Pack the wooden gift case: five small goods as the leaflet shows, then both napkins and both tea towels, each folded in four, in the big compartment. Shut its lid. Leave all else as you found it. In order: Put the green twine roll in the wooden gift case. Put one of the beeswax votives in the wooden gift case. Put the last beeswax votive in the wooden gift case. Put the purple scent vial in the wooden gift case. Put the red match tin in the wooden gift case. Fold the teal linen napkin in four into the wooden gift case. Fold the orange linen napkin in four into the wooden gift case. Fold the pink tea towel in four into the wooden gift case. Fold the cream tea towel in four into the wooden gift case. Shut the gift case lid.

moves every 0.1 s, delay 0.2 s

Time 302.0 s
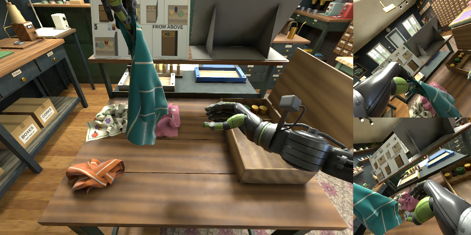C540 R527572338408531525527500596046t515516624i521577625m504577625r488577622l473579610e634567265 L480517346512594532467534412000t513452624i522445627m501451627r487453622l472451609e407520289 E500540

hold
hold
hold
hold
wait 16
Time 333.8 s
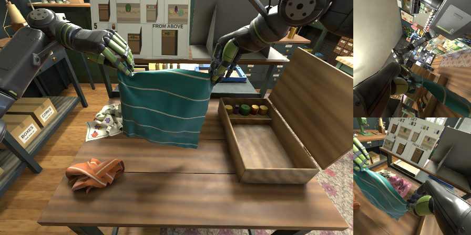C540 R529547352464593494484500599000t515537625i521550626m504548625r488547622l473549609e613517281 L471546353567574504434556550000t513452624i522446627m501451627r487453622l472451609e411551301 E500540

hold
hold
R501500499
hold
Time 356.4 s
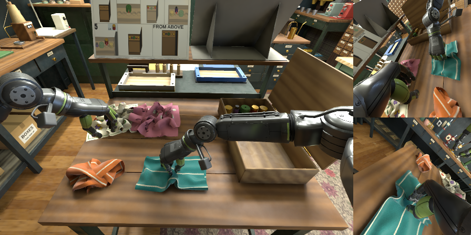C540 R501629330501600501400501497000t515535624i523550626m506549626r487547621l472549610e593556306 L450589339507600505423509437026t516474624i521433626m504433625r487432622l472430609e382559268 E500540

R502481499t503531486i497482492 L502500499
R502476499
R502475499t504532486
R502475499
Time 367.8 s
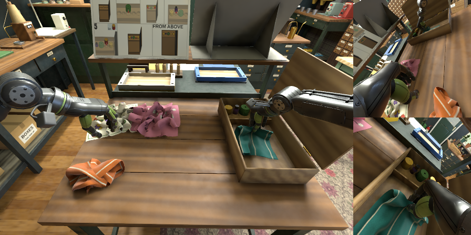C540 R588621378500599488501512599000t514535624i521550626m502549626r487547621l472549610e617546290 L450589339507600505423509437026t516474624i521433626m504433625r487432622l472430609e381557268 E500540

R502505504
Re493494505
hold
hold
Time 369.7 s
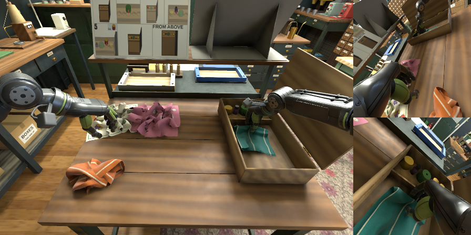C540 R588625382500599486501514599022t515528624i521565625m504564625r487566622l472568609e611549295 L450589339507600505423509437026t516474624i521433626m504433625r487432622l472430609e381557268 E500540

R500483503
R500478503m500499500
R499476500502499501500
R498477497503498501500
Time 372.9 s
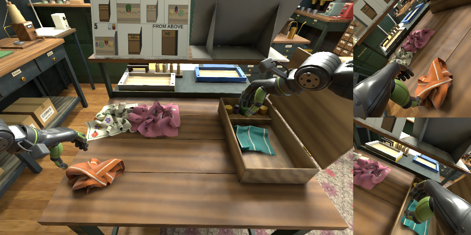C540 R562581360469595501503499600040t515520624i521574625m504575625r487575622l472577609e628534274 L424607329500600500464500407060t514491624i521416626m504416625r487416622l472413609e374556244 E500540

R482496481500503512500 L499522498
R483496481500502512500 L499522498
R486497484501502510500 L500517498
R490498488500502508500 L500512498
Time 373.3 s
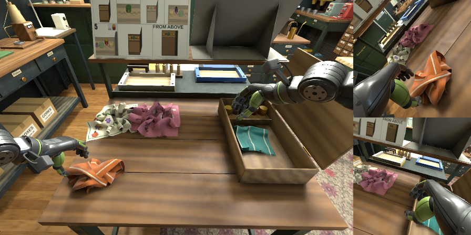C540 R553579352453588504507499600040t515520624i521574625m504575625r487575622l472577609e631535269 L422617328500600500464500407060t514491624i521416626m504416625r487416622l472413609e374556243 E500540

R495499494 L501507498
hold
hold
hold
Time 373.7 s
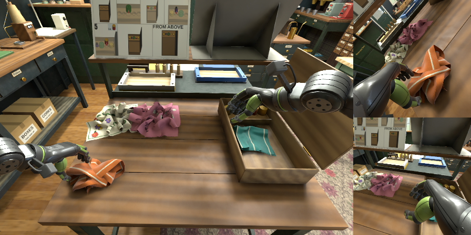C540 R548577348443582506510500599040t515520624i521574625m504575625r487575622l472577609e632537267 L421622328500600500464500407060t514491624i521416626m504416625r487416622l472413609e374557243 E500540

hold
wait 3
L504503498t501494500i500504500m500505500r500505500l500505500
L506506497
L507507496t500494500i500505500m500505500r500505500l500505500
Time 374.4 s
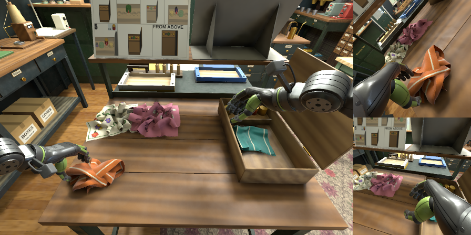C540 R548577348443582506510500599040t515520624i521574625m504575625r487575622l472577609e632537267 L421622327500600500464500407059t514491624i521416626m504416625r487416622l472413609e374557243 E500540

L507507496t500496500i500505500m500505500r500505500l500505500
Lt500496500i500505500m500505500r500505500l500505500
Lt500496500i500506500m500505500r500505500l500505500
Lt500496500i500506500m500505500r500505500l500505500
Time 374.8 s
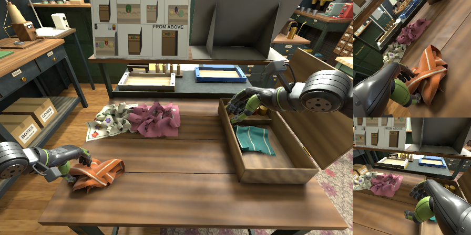C540 R548577348443582506510500599040t515520624i521574625m504575625r487575622l472577609e632537267 L423625326500600500464500407045t515483624i521423626m504423625r487423622l472421609e374558244 E500540

Lt500496500i500506500m500505500r500506500l500505500
Lt500496500i500506500m500505500r500506500l500505500
Lt500496500i500506500m500505500r500506500l500505500
Lt500496500i500506500m500505500r500506500l500505500
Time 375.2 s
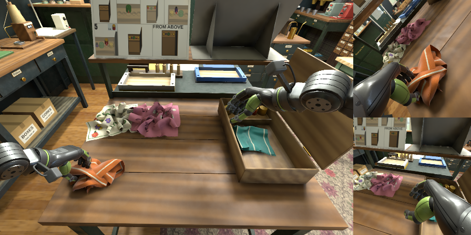C540 R548577348443582506510500600040t515520624i521574625m504575625r487575622l472577609e632537267 L423625326500600500464500407034t515479624i521430626m504430625r487430622l472428609e374558244 E500540

Lt500496500i500506500m500505500r500506500l500505500
Lt500496500i500506500m500505500r500506500l500505500
Lt500496500i500506500m500505500r500506500l500505500
Lt500495500i500507500m500505500r500506500l500505500
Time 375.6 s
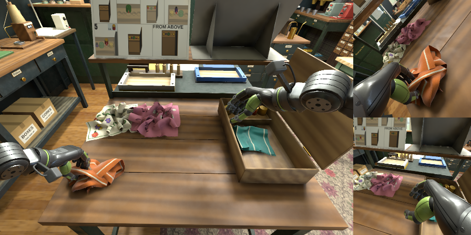C540 R548577348443582506510500600040t515520624i521574625m504575625r487575622l472577609e632537267 L423625326500600500464500407022t515474624i521437626m504436625r487437622l472434609e374558244 E500540

Lt500495500i500507499m500505500r500506500l500505500
Lt500495500i500507499m500505500r500506500l500505500
Lt500495500i500506499m500505500r500506500l501505500
Lt499495500i500505500m500505500r500506500l501505500
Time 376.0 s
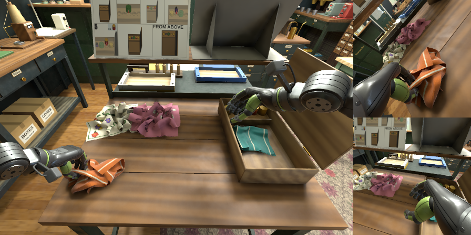C540 R548577348443582506510500600040t515520624i521574625m504575625r487575622l472577609e632537267 L423625326500600500464500407009t515468624i521446625m504442625r487445622l472440609e374558244 E500540

Lt499495500i500504499m500505500r500505499l500505500
Lt500494500i500504499m500505500l500505500
Lt500493500m500506500l500505500
Lt500492499
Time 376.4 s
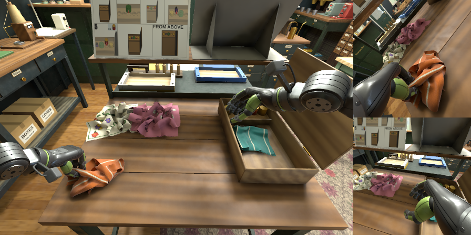C540 R548577348443582506510500600040t515520624i521574625m504575625r487575622l472577609e632537267 L423625326500600500464500407000t515465625i521450625m504448626r487452622l472447609e374558244 E500540

Lt501489497i499506498m501504498
Lt502477491i498513495m501507496
Lt504467485i497518492m501510495
Lt504465483i497519491m501510494
hold
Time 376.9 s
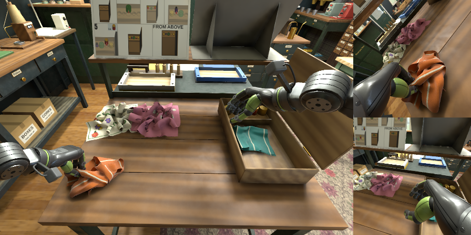C540 R548577348443582506510500600040t515520624i521574625m504575625r487575622l472577609e632537267 L423625326500600500464500407000t515463626i522449626m503451626r487453621l472451609e374558244 E500540

hold
Lt504466484i497520491
hold
hold
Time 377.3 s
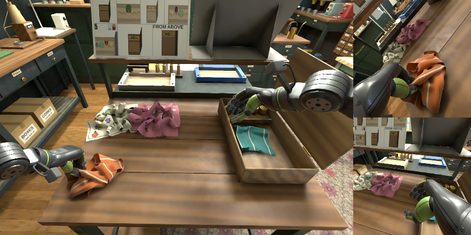C540 R548577348443582506510500600040t515520624i521574625m504575625r487575622l472577609e632537267 L423625326500600500464500407000t515462625i522449626m502451626r487453621l472451609e374558244 E500540

hold
hold
hold
hold
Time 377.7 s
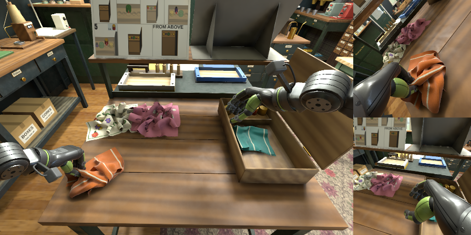C540 R548577348443582506510500600040t515520624i521574625m504575625r487575622l472577609e632537267 L423625326500600500464500407000t515462625i521449626m502451626r487453621l472451609e374558244 E500540

R500501498501500503500 L504492499
R499501497501500505500 L508482500
R498501495501501507500 L512471501
R496502495501502509500 L514463501
R495502494501501511500 L515460501
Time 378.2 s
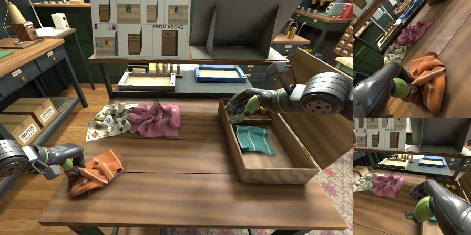C540 R547577347440580506510499599040t515520624i521574625m504575625r487575622l472577609e633538267 L424621327500600500464500407000t515462625i521449626m502451626r487453621l472451609e374557244 E500540

R495501494501501511500 L515459501
R495501494502502511500 L516459502
R494502494502502511500 L516459502
R494502493501501511500 L517460502
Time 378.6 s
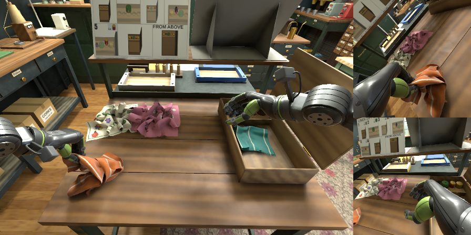C540 R544577345430571509512500599040t515520624i521574625m504575625r487575622l472577609e634542264 L430604327499600500464500407000t515462625i521449626m502451626r487453621l472451609e374556247 E500540

R493502493501501510500 L517460502
R494501494501501508500 L518461503502500500500e503492514
R497501495501501506500 L520462504504500500500e504491514
R498501496501500504500 L522463503505501500500e505491513
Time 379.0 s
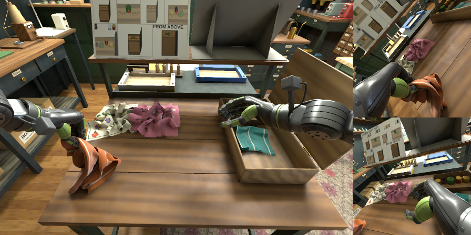C540 R540577343420559512515500599040t515520624i521574625m504575625r487575622l472577609e636546263 L436587329499600500464500407000t515462625i521449626m502451626r487453621l472451609e376556255 E500540

R498502496501500504500 L523464504505501500500
R497501496501500504500 L523463504505501500500
R497501496501501504500 L524463504506501500500
R496501496500501504500 L524464504506501500500
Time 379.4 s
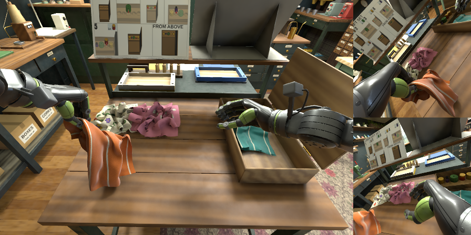C540 R537577341416552514516499599040t515520624i521574625m504575625r487575622l472577609e636548262 L444570331499600507464506407000t515462625i521449626m502451625r487453621l472451609e380551265 E500540

R496501496500500504500 L524464504505501500500
R496501496501500504500 L523464504505501501500
R497501496501500504500 L523464504506501501500
R497502495501500505500 L523463504506501500500
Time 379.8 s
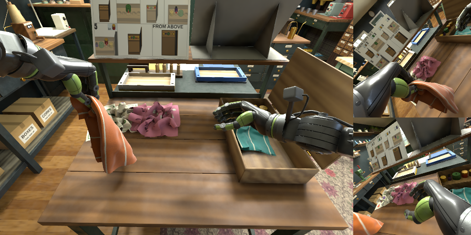C540 R535577340413547515517500599040t515520624i521574625m504575625r487575622l472577609e636550262 L454554334499599515462514408000t515462625i521449626m502451625r487453621l472451609e386545276 E500540

R496501495501501505500 L523464504506500500500e513480510
R495501495501501504500 L523464504506500500500
R495501496501500504500 L524464504505501500500
R495502496501500504500 L524464504505501500500
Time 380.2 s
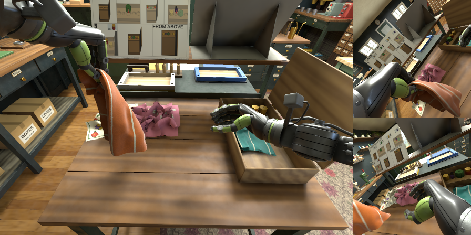C540 R533577338410541516517499598040t515520624i521574625m504575625r487575622l472577609e636554262 L463539336499597523461521410000t515462625i521449626m502451625r487453621l472451609e394536285 E500540

R496502495500500504500 L523464504506501501500
R496502495500501504500 L523464504506501501500
R496502496501501504500 L522465503506501500500
R496502496501500504500 L518472503505501500500
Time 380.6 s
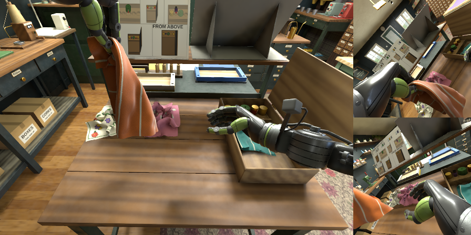C540 R530577337408536517518500598040t515520624i521574625m504575625r487575622l472577609e636557263 L472523339499595531460528413000t515462625i521449626m502451625r487453621l472451609e404527291 E500540

R498501497500500503500 L513480502504500500500
R499501498 L508490500
hold
hold
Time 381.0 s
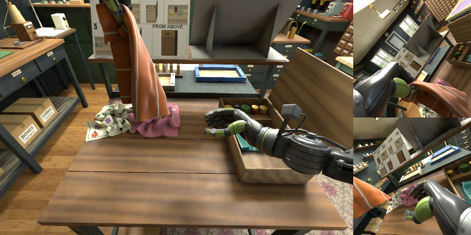C540 R528577336407531518519500598040t515520624i521574625m504575625r487575622l472577609e635560263 L479510341499593537459534415000t515462625i521449626m502451625r487453621l472451609e413519293 E500540

hold
hold
hold
hold
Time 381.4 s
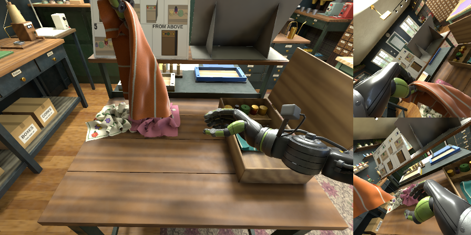C540 R527577336407531518519500598040t515520624i521574625m504575625r487575622l472577609e635560264 L480509341499592538459534415000t515462625i521449626m502451625r487453621l472451609e413519293 E500540

hold
hold
hold
hold
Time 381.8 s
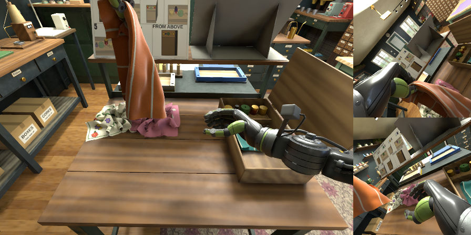C540 R528577336407531518519500598040t515520624i521574625m504575625r487575622l472577609e635560264 L480509341499592538459534415000t515462625i521449626m502451625r487453621l472451609e413519293 E500540

hold
hold
hold
hold
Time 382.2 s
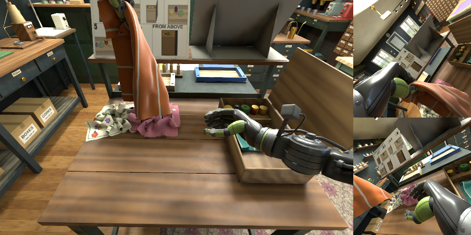C540 R528577336407531518519500598040t515520624i521574625m504575625r487575622l472577609e635560264 L480509341499592538459534415000t515462625i521449626m502451625r487453621l472451609e413519293 E500540

hold
hold
hold
hold
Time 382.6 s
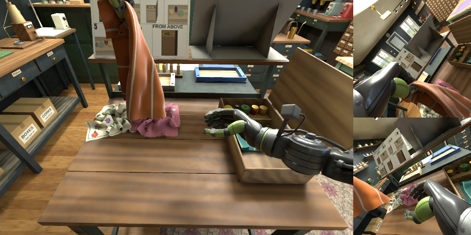C540 R528577336407531518519500598040t515520624i521574625m504575625r487575622l472577609e635560264 L480509341499592538459534415000t515462625i521449626m502451625r487453621l472451609e413519293 E500540

hold
hold
hold
hold
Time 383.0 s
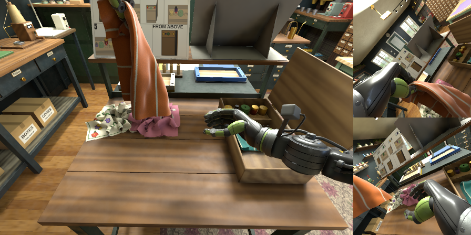C540 R528577336407531518519500598040t515520624i521574625m504575625r487575622l472577609e635560264 L480509341499592538459534415000t515462625i521449626m502451625r487453621l472451609e413519293 E500540

hold
hold
hold
hold
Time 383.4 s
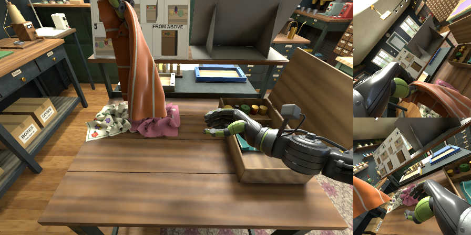C540 R528577336407531518519500598040t515520624i521574625m504575625r487575622l472577609e635560264 L480509341499592538459534415000t515462625i521449626m502451625r487453621l472451609e413519293 E500540

hold
hold
hold
hold
